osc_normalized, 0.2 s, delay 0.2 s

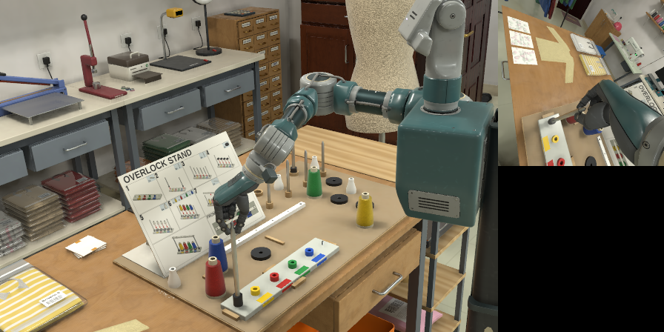R 465 195 243, 0 0 -100, 86 51 0, 0, tips 13 37 124, 16 58 125, 7 45 69, -10 41 62, -22 41 56. Base. Camera -172 1251 941, 44 -80 -40, -89 -46 -6

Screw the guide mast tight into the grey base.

[0.000, 0.000, 0.000, 0.000, 0.000, 0.000, 0.89, -0.038, 0.008, -0.003, 0.037, -0.008, 0.000, 0.000, 0.000, 0.000, 0.000, 0.000, 0.000, 0.000, 0.000, 0.000, 0.000, 0.000, 0.000]
